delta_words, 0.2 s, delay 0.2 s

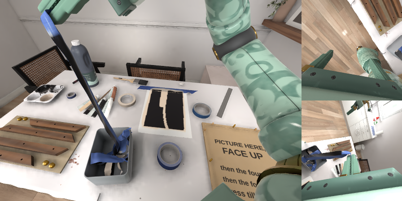R -129 27 202, -83 55 -5, -55 -82 16, 1. L -510 181 -49, 0 100 0, 88 0 48, 110. Base. Head -29 44. Camera 1271, 0 69 72, 100 0 0

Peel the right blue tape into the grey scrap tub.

R right 0 tipaway 0 close 1 L right 0 B500500500
